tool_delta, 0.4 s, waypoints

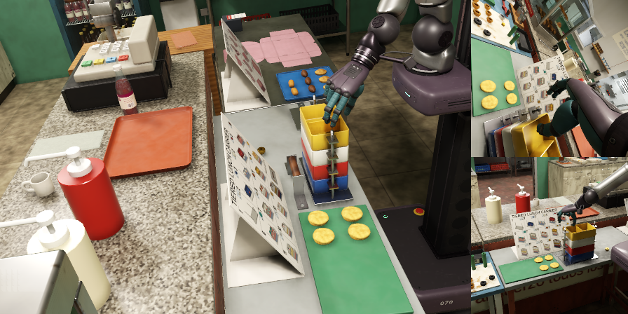R 194 586 990, -29 96 5, -66 -16 -74, 68, tips 14 5 124, 24 88 125, 6 88 125, -10 40 66, -21 39 60. Base. Camera 872, -7 56 82, 99 13 0

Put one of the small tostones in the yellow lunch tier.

R559526532519514552499t500500500i500500500m500500500r500500500l500500500 B500500500
